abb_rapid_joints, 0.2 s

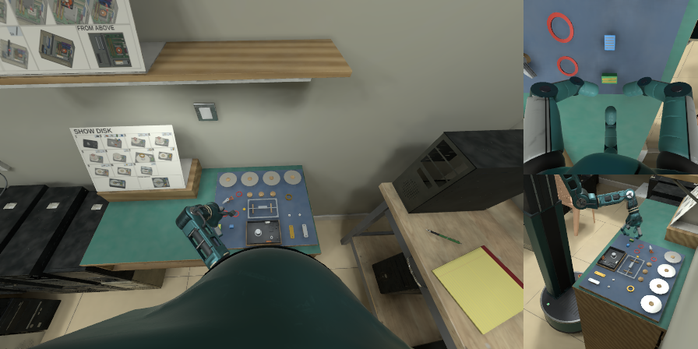R joints -49 11 85 -37 -81 -110, 384 253 914, 0 0 -100, -94 33 0, 39, tips 0 -28 137, 24 14 137, -24 14 137. Torso joints 845. Base. Head 7 54. Camera 103 9 1730, 58 7 -81, 12 -99 0
MoveAbsJ [-49.3,11.0,85.2,-37.3,-81.4,-110.3], vmax, fine, tool0;
g_MoveTo 39.3;
Set_thumb [0.0,-28.1,136.7];
Set_index [24.2,14.0,136.7];
Set_middle [-24.0,13.9,137.1];
Set_torso [845.0];
Set_base [0.0,0.0,0.0];
Set_head [7.0,54.0];

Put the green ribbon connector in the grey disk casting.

MoveAbsJ [-49.3,11.3,84.4,-37.5,-81.3,-109.6], vmax, fine, tool0;
g_MoveTo 39.0;
Set_index [23.8,13.5,136.7];
Set_middle [-24.3,13.7,137.0];
